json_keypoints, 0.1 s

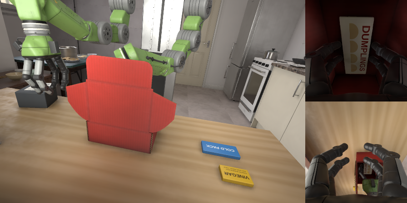R 613 -224 924, 3 11 -99, -100 1 -3, 34, tips 19 -25 146, 18 25 146, -18 25 147, -18 -25 146. L 546 -2 776, 0 -1 -100, 100 0 0, 66, tips 19 41 146, 18 -41 147, -18 -41 146, -18 41 146. Base. Camera 1007 158 1103, -91 -14 -40, -19 98 9
{"right": {"points": [609.8, -236.7, 1043.1, 640.3, -224.4, 924.6, 586.7, -223.8, 923.1], "thumb": [18.8, -24.7, 146.3], "index": [18.4, 24.9, 146.2], "middle": [-18.4, 24.9, 146.6], "ring": [-18.4, -24.6, 146.2]}, "left": {"points": [545.2, -0.7, 895.7, 588.6, -1.4, 775.9, 502.9, -1.8, 775.5], "thumb": [18.8, 40.8, 146.4], "index": [18.4, -40.9, 146.5], "middle": [-18.4, -40.9, 146.4], "ring": [-18.4, 40.7, 146.3]}, "base": [0.0, 0.0, 0.000]}

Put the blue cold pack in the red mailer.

{"right": {"points": [609.8, -236.6, 1043.1, 640.3, -224.5, 924.6, 586.6, -223.9, 923.0], "thumb": [18.8, -24.8, 146.2], "index": [18.4, 25.0, 146.1], "middle": [-18.4, 25.0, 146.6], "ring": [-18.4, -24.7, 146.2]}, "left": {"points": [543.1, 0.1, 935.8, 586.8, -0.5, 816.0, 500.3, -1.0, 815.7], "thumb": [18.8, 41.0, 146.4], "index": [18.4, -41.6, 146.5], "middle": [-18.4, -41.2, 146.4], "ring": [-18.4, 41.4, 146.3]}}
